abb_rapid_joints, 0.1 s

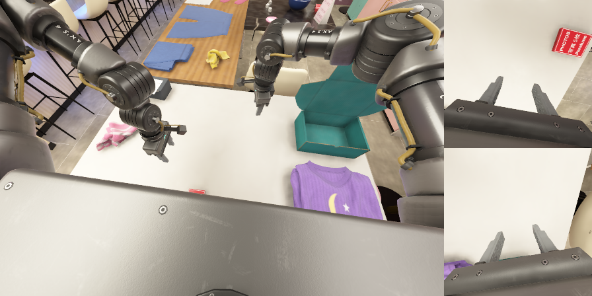R joints 98 5 -112 76 -71 4 -118, 601 -83 156, 15 -4 -99, 98 17 14, 60. L joints 112 30 -133 144 -56 -13 102, 330 247 150, 1 0 -100, -100 1 -1, 61. Torso joints 755. Base. Head 8 62. Camera 104 9 652, 47 6 -88, 14 -99 0
T_ROB_R: MoveAbsJ [97.7,4.9,-111.8,75.7,-70.8,4.2,-118.0], vmax, fine, tool0;
T_ROB_R: g_MoveTo 59.7;
T_ROB_L: MoveAbsJ [111.7,30.4,-133.0,144.1,-55.6,-12.6,102.3], vmax, fine, tool0;
T_ROB_L: g_MoveTo 61.1;
Set_torso [754.8];
Set_base [0.0,0.0,0.0];
Set_head [7.9,62.1];

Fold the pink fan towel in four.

T_ROB_R: MoveAbsJ [97.9,5.2,-111.6,76.7,-71.0,3.9,-117.4], vmax, fine, tool0;
T_ROB_L: MoveAbsJ [111.8,30.1,-133.0,144.8,-55.7,-12.9,103.1], vmax, fine, tool0;
Set_base [38.9,0.0,-0.1];
